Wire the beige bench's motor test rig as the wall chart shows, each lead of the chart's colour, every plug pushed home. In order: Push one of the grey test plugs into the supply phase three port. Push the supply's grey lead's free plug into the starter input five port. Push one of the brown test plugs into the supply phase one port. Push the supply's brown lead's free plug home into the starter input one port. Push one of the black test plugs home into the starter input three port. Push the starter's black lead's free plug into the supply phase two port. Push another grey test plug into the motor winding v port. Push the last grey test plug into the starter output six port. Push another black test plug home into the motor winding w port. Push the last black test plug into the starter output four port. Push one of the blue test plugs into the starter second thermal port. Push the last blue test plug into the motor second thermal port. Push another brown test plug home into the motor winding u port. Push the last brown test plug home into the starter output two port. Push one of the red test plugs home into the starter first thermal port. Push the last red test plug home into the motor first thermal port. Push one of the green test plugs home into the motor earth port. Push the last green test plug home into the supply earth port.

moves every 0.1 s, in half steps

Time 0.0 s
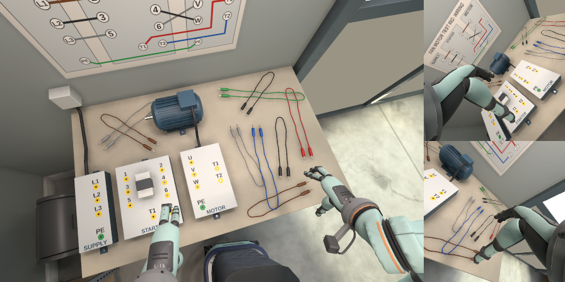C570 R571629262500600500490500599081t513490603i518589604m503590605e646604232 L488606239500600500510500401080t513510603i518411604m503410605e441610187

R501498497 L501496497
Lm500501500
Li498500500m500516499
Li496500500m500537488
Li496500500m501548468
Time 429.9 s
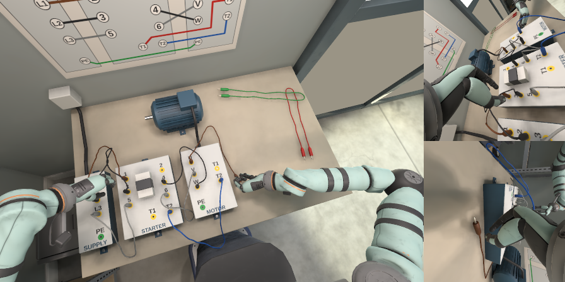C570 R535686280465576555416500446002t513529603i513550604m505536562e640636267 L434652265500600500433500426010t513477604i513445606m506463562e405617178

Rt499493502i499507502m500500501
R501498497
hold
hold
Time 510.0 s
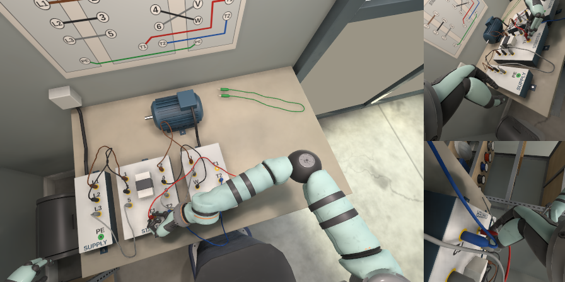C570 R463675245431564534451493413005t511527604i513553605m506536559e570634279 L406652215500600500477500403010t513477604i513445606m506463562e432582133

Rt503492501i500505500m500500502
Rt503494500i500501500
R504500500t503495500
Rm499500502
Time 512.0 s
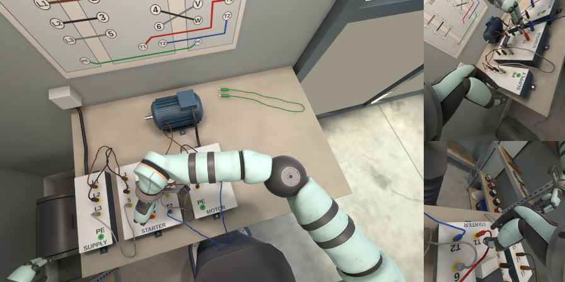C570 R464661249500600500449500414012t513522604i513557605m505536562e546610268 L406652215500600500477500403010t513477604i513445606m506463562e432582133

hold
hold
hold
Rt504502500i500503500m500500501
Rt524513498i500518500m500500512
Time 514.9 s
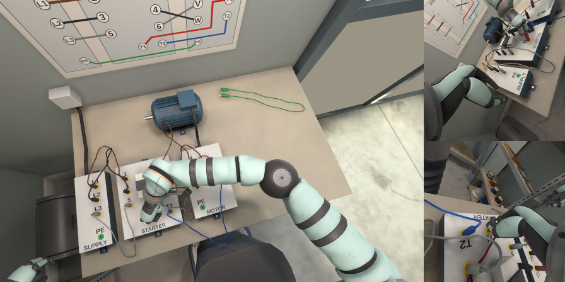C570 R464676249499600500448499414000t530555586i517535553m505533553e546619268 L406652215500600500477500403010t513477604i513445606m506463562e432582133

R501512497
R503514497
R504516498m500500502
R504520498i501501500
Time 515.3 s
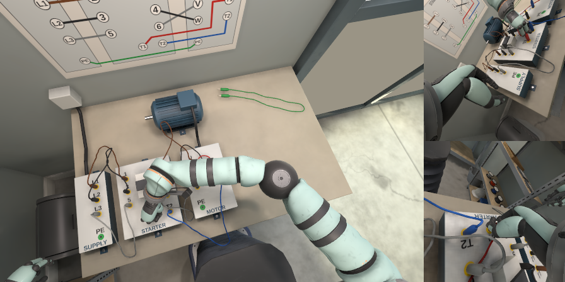C570 R464677250499600499448499414000t530555586i517535553m504534553e546620268 L407652215500600500477500403010t513477604i513445606m506463562e432582133

R503522497
R502522495m500501502
R503522497
hold
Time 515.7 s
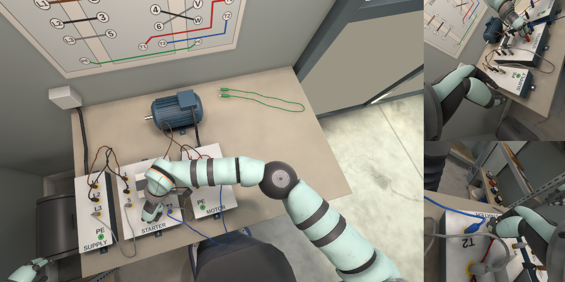C570 R464679250498600498448498415000t530555586i517536553m505533553e546621268 L407652215500600500477500403010t513477604i513445606m506463562e432582133

hold
Ri500500501
Rm500502503
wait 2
R502508495i501500501
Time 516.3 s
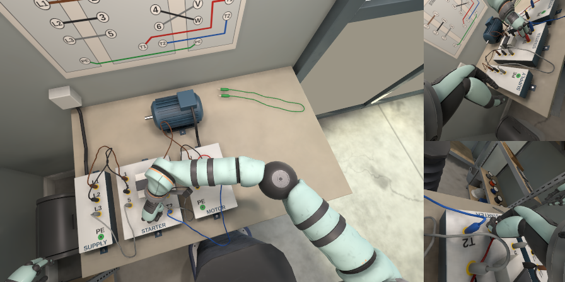C570 R464679250498600498448498415000t530555586i517535553m505534553e546622268 L407652215500600500477500403010t513477604i513445606m506463562e431582133

R502494495m499501503
R502478495
R502460495
R504444494
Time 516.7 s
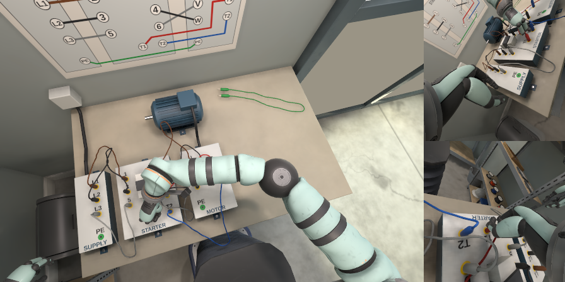C570 R464673249499600500448500414000t530555586i518536554m504535556e546618268 L406652215500600500477500403010t513477604i513445606m506463562e432582133

R506438498m500500499
R504442498i499500500m500499498
R504450498
R503470501
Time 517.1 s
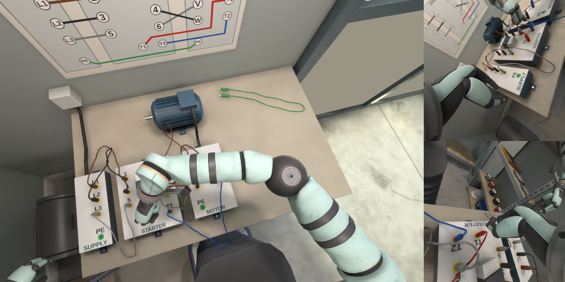C570 R464662249499600500448500414000t530555586i517536554m504534554e547611268 L406652215500600500477500403010t513477604i513445606m506463562e432582133

R502488499
hold
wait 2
Rt499499501i500498503
R504498498t499489509i500495521m500500501
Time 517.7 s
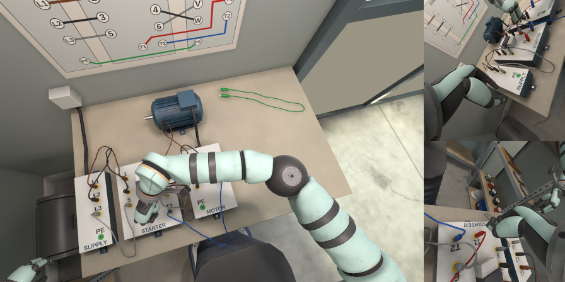C570 R464661249499600500448500414000t529555586i517535554m504534554e547610268 L406652215500600500477500403010t513477604i513445606m506463562e432582133

Rt493465520i500510544m501501504
Rt488449518i498542548m501502506
Rt485446509i497558532m501501505
Rt488463500i496548509m500501504
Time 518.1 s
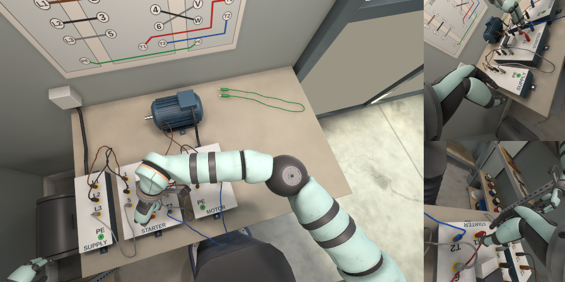C570 R464662249499600500448500414028t520510607i516566607m505535559e547610268 L406652215500600500477500403010t513477604i513445606m506463562e432582133

Rt493479496m500501503
Rt497492498
hold
hold
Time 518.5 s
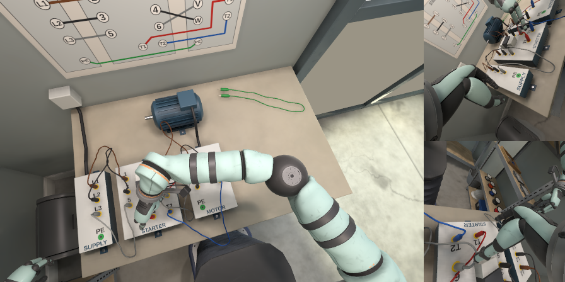C570 R464662249499600500448500414059t513490603i513587605m505536562e547610268 L406652215500600500477500403010t513477604i513445606m506463562e432582133

hold
hold
R516486502t499505501i499494501 L512496514
R533474508t499510501i499489501 L523496534e478514515
R547468513497498497500t500512501i500488501 L531496550500506500500e465526521
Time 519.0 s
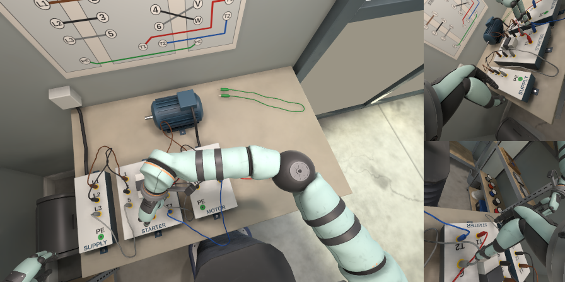C570 R469658251500600500449500414048t512496605i512579607m505536562e550608271 L409652220500600500477500403010t513477604i513445606m506463562e430583134

R557466518495494493500t500512500i500492499 L538496560500514500500e458524534
R573470524494490490500t500511500i500493499 L544498571500522500500e450522553
R589478526492486486500t500511500i500491500 L549498582500532500500
R598484529493484483500t500512500i500489500 L553496588500538500500
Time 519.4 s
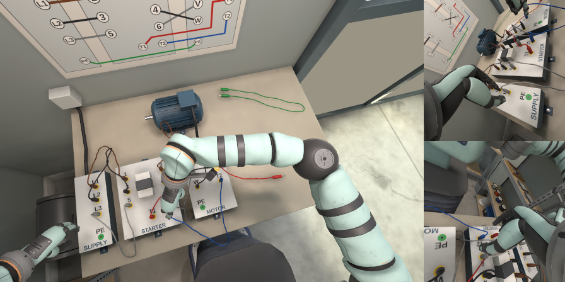C570 R486653256508600496456500410030t513510605i513568606m505536562e561604276 L419652237500600499458499409010t513477604i513445606m506463562e419588145

R602488532492482481500t500510500i500489500 L554496590503538501500
R602492532491480478500t500509500i500489500 L554496590503536501500
R603496529490480476500t500509500i500494500 L553496586500532500500
R603496529493480477500t500503500i500495500 L549496577500522500500
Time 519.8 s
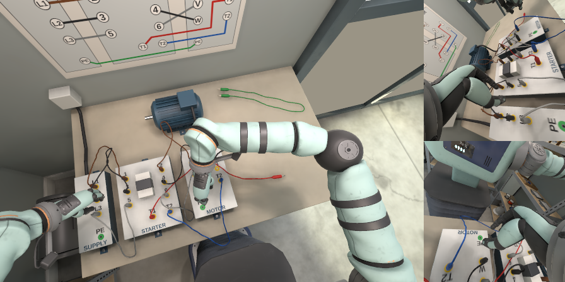C570 R508652263524597492469500405014t513520605i513557606m505536562e572601280 L430652257500600499436499423010t513477604i513445606m506463562e409597167

R603496529493478477500t500504500 L542496567502512499500
R603500529494478474500t500503499i500494499 L527496539
R601504530496478474500t500510498i501489497m500500498
R600508528496478476500t500501500i500500499m500500501
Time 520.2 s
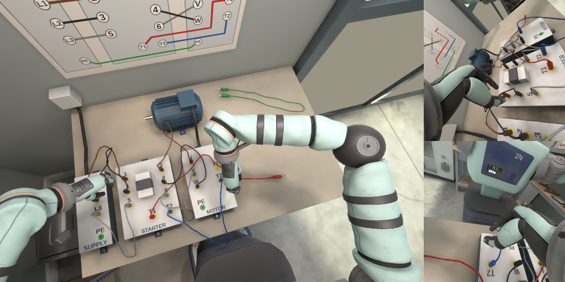C570 R531653271541591493485500401004t513526604i513549604m505536561e581597281 L434652265500600500433500426010t513477604i513445606m506463562e407601177

R599514526496480476500i500503500m500500501
R600522528498480475500
R596534528499478477500
R583554524499480477500
